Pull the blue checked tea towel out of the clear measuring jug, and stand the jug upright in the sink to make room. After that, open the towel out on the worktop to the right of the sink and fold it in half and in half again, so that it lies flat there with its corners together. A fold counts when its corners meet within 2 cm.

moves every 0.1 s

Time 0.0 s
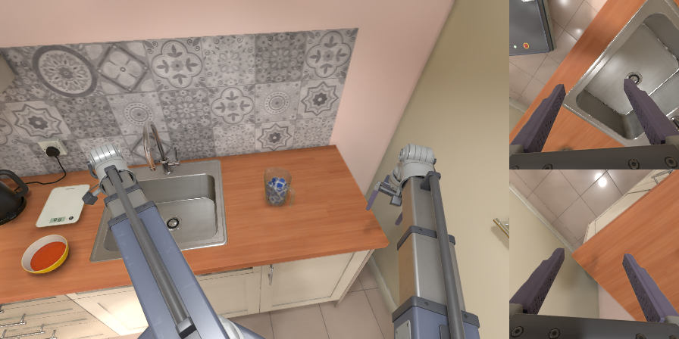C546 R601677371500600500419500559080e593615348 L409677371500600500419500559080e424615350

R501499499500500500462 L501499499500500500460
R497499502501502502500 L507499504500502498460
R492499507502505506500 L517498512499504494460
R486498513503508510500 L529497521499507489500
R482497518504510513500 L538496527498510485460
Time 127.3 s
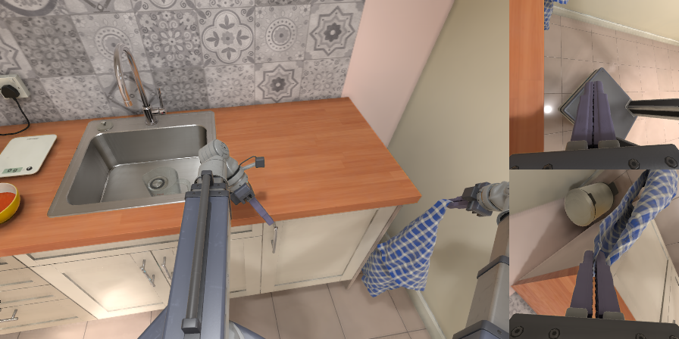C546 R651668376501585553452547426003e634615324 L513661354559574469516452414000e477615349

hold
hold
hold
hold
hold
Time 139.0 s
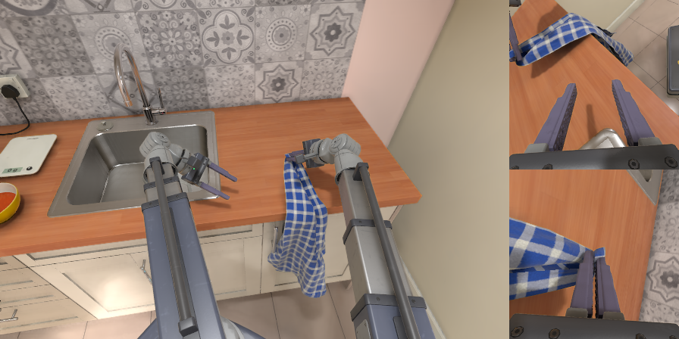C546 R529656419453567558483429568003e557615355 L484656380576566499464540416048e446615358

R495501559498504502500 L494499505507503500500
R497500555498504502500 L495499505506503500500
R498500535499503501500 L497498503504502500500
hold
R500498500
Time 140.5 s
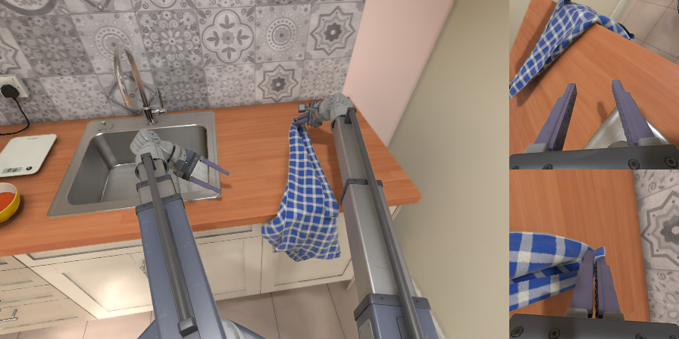C546 R543658469459569559515441579003e565615405 L477656387576565504455558432048e441615360

R559501507493513507500 L494498505506504501500
R560502500494513507500 L494498505507504500500
R561502496494512506500 L494498505507504500500
R561502493494512505500 L493498505507504501500
R561502490495511504500 L493498506506504501500
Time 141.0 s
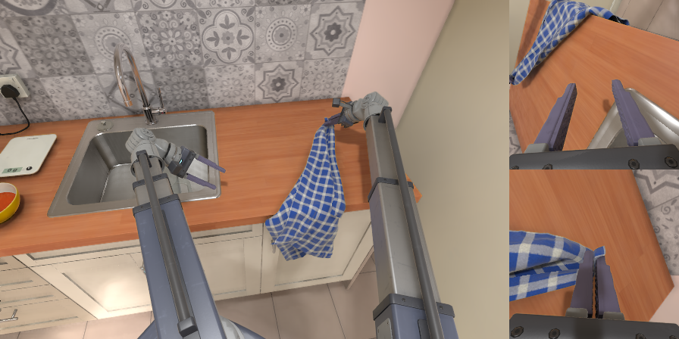C546 R571660469464571560536451580003e588615406 L474655389576565506450564441048e437615362

R559503488496510503500 L494498506506503501500
R560504486496509501500 L494499505507503500500
R560504484496508501500 L494498505507504501500
R560503482496507500500 L494498505507504501500
R558503481496506500500 L494498506506504501500
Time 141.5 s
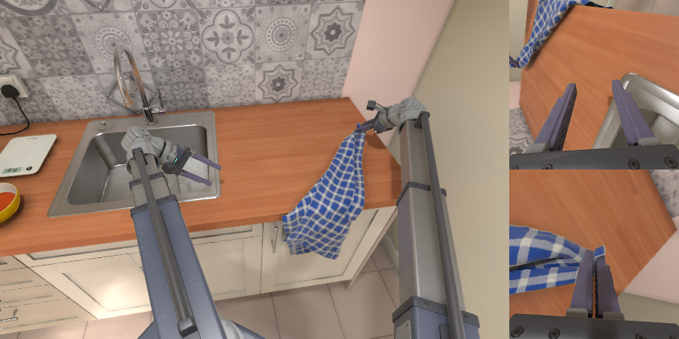C546 R604662461472575559550459576003e611615401 L470655393576564509446570454048e434615364

R557503480496506499500 L494498505506504501500
R557504480497506499500 L494498506506504501500
R553503481497505499500 L494498505506503501500
R541503485498504499500 L495499504505502500500
R525501491 L497498502503502500500
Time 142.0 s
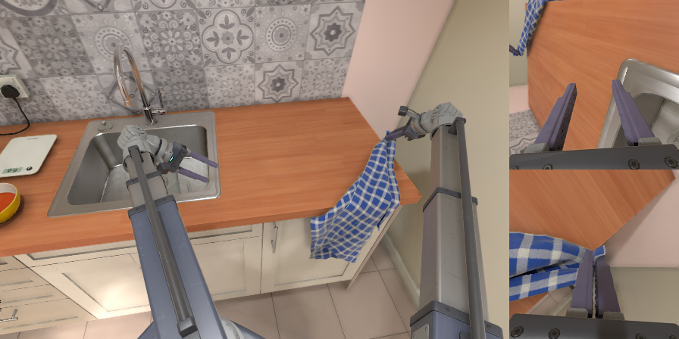C546 R629664452478578558556462574003e631614394 L467655396576564511443574464048e431614366

R512500496499501499500
hold
L501499499
hold
hold
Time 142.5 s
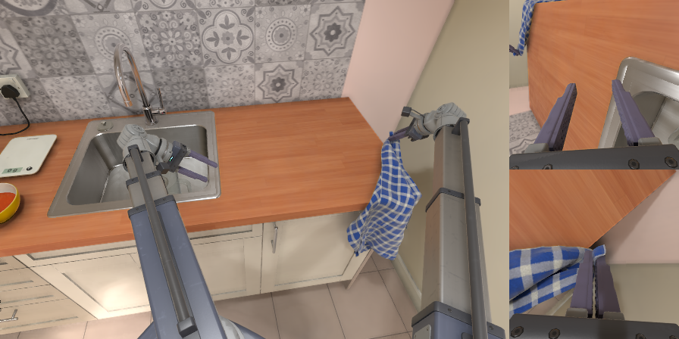C546 R631664452478579557556462574003e633615394 L467655396576564510443574464048e431615367

hold
hold
hold
hold
hold
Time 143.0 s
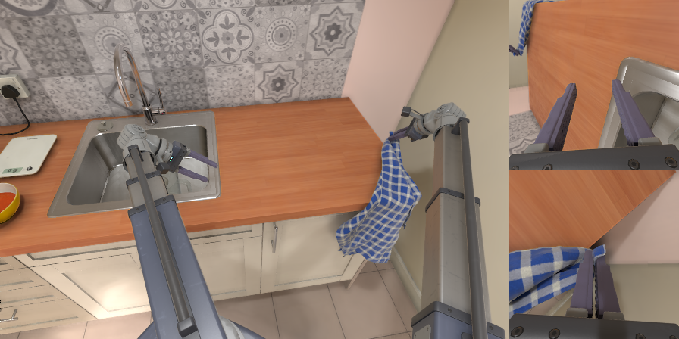C546 R631664452478579557556462574003e633615394 L467655396576564510443574464048e431615367

hold
hold
R500499499
hold
hold
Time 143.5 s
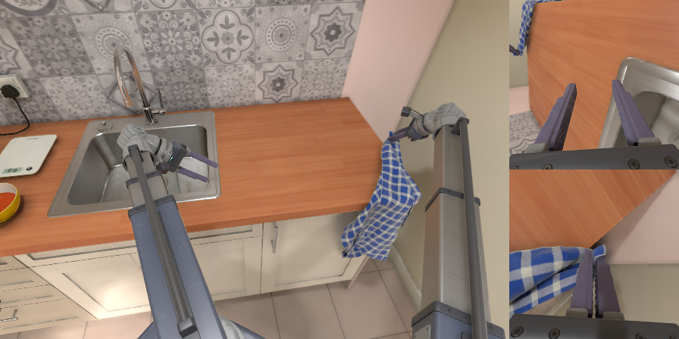C546 R630664452478579557556462574003e633615394 L467655396576564510443574464048e431615367

hold
hold
hold
hold
hold
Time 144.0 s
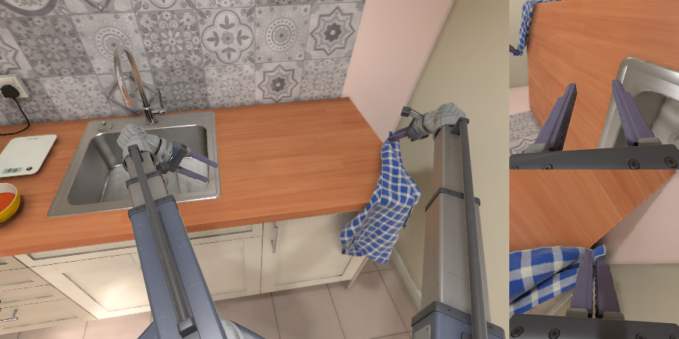C546 R630664452478579557556462574003e633615394 L467655396576564510443574464048e431615367

R492492504505500503500
R483484509509500505500
R474476514514500507500
R468470518517499509500
R465465519518499510500
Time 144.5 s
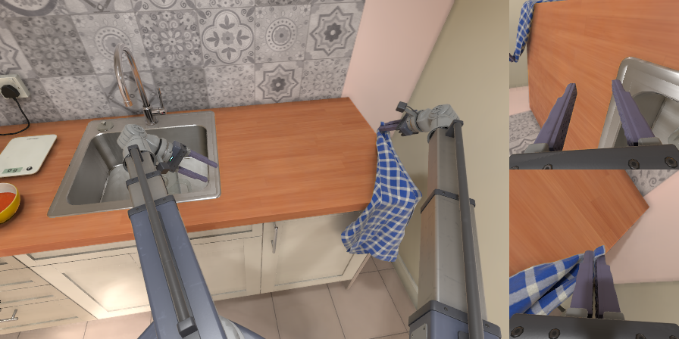C546 R619655458470564571560454566003e628615391 L467655396576564510443574464048e431615367

R466463519519499510500
R465461518519500510500
R463458518519500510500
R461457517519499509500
R461456516519499509500
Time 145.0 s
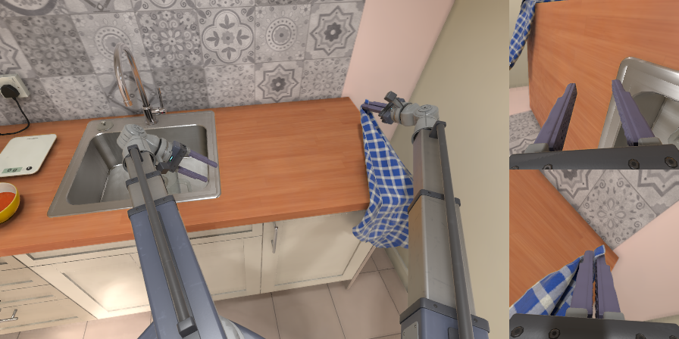C546 R602637467462536585567447552003e617615390 L467655396576564510443574464048e431615367

R460455515518499510500
R460455513518499510500
R460457512517499509500
R462458512517500508500
R462458511516500508500
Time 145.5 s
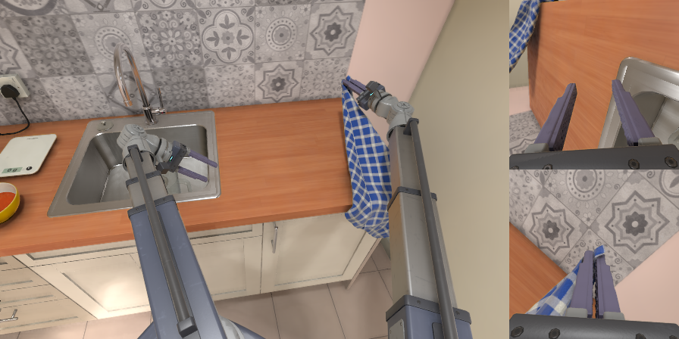C546 R582617474457503590574444537003e601615393 L467655396576564510443574464048e431615367

R463460510516500508500
R463461509515499508500
R463462509515499508500
R463463508515500507500
R462465507514500507500
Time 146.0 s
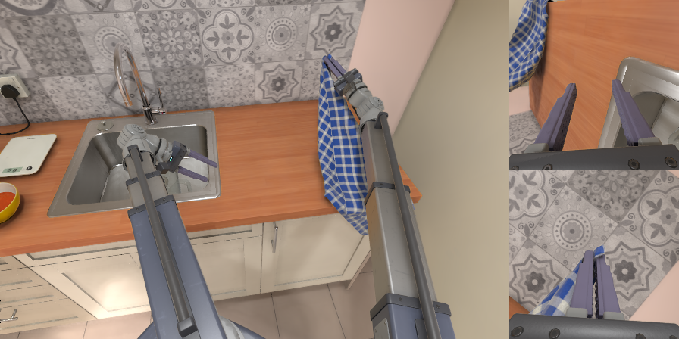C546 R560597480459471586582447522003e584615400 L467655396576564510443574464048e431615367

R458465505514500507500
R456465504514499508500
R453466502514499507500
R450468500514500507500
R448471497513500507500
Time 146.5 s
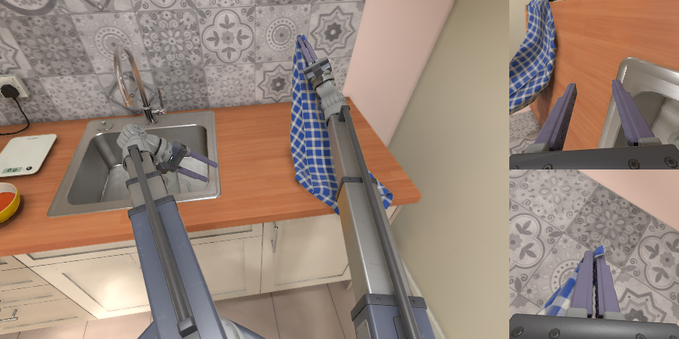C546 R536582481463447576588454511003e561615408 L467655396576564510443574464048e431615367

R450474496511500506500
R459480496509500505500
R470485497507500503500
R484491497504499502500
R494495498
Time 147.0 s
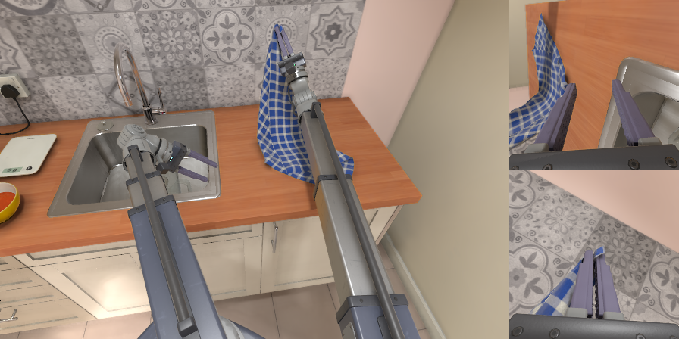C546 R520575480466436569591459506003e542615412 L467655396576564510443574464048e431615367

hold
hold
hold
hold
R502498499
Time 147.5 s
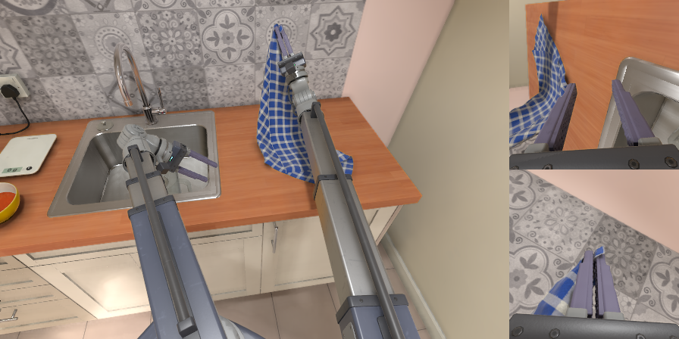C546 R520575480466436569591459506003e542615412 L467655396576564510443574464048e431615367

hold
hold
hold
hold
hold
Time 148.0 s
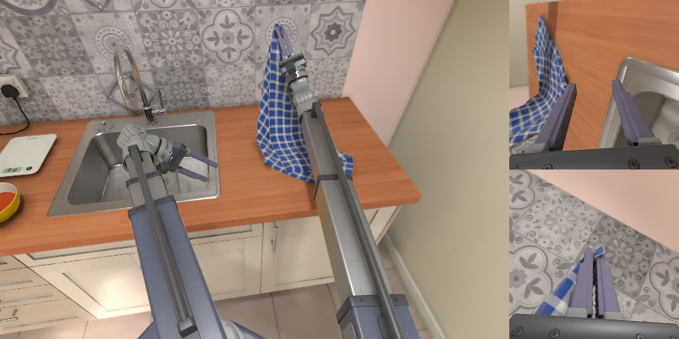C546 R520575480466436569591459506003e542615412 L467655396576564510443574464048e431615367

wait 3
R504498499 L502498500500500501488
R515501499499501499500 L511498503501500500500
R529504498498501497500 L521497508500501499500
R544508498496500496500 L531497513495503499500
R553510499495500495500 L538496516491506498500
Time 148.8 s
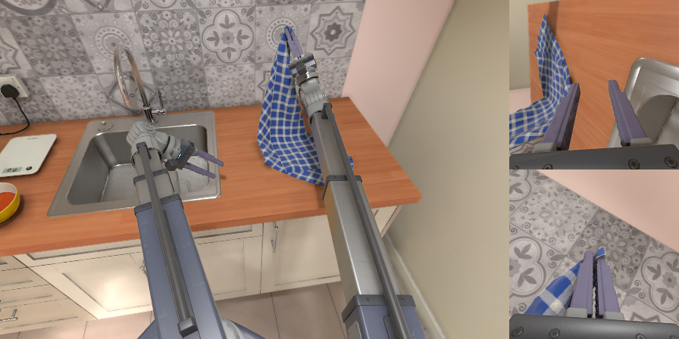C546 R530577480465439571589456507003e552615410 L475655399577564508443574464036e437615371

R557513498494501494500 L543496517490507499500
R556516497493501494500 L544497517492506499500
R555519495491501493500 L546499516492507501500
R555521494490500493500 L547501516491508503500
R553524492490500492500 L547503515491509504500
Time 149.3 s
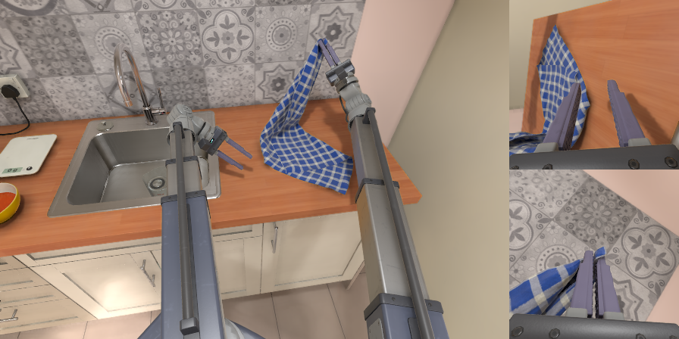C546 R558586479459454579584447513003e580615405 L497655408576564487437567460036e455615391

R552526491489500492500 L547504514492509505500
R552529490488500491500 L547505513492509506500
R551530490488500491500 L547505512493509507500
R550531490488500491500 L547506512495509507500
R549531489488500491500 L546506512495509508500
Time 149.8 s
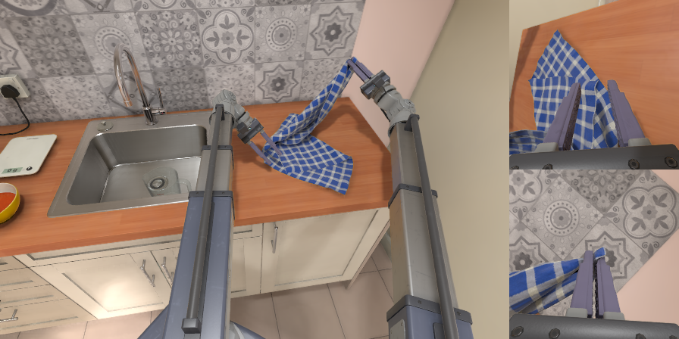C546 R584601474454477586575439524003e606615397 L521658415564569467424553463036e481615411

R540526491490500493500 L538504510496508507500
R529518493492500495500 L528502507496506506500
R515510496496500497500 L515501503
L505499500
hold
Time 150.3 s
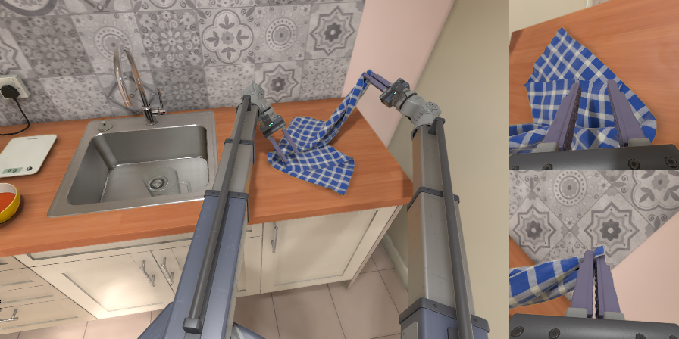C546 R597610472452491587570436532003e617615394 L533660419555572458416544467036e496615420

hold
hold
R500498499
hold
R499498499
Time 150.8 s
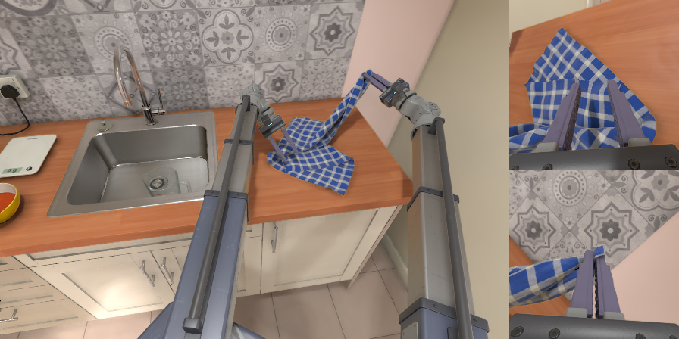C546 R597609472452491587570436532003e618615394 L533660419555572458417545467036e496615420

hold
hold
hold
L502504501501502504500
L503509503502503508500
L503514504502504513500
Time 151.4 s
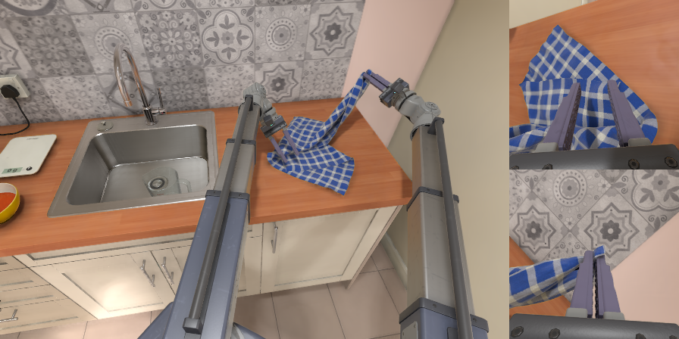C546 R597609472452491587570436532003e617615394 L534662420551575458414541469036e499615421

L503516504502505516500
L502516503502505518500
L501514501503504518500
L500513500505504518500
L500511499506504517500
